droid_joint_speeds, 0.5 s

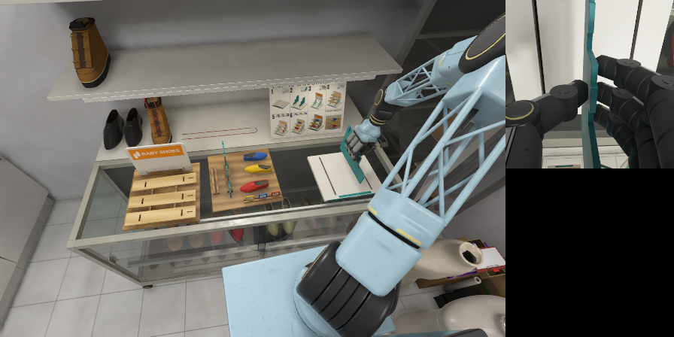R joints 56 48 23 98 -20 45 -111, 583 -409 1070, -5 11 -99, 5 99 10, 0, tips 0 -12 175, 30 12 177, 0 11 178, -30 11 178. Torso joints 727. Base. Head -12 53. Camera 13 188 1870, 59 -12 -80, -20 -98 0

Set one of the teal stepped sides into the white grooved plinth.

[0.11, 0.18, -0.03, -0.26, -0.03, 0.09, -0.18, 1.00, 0.000, 0.000, 0.000, 0.000, 0.000, 0.000, 0.000, 0.000, 0.000, 0.000, 0.000, 0.000, 0.000, 0.000, 0.000, 0.000, 0.00, 0.00]
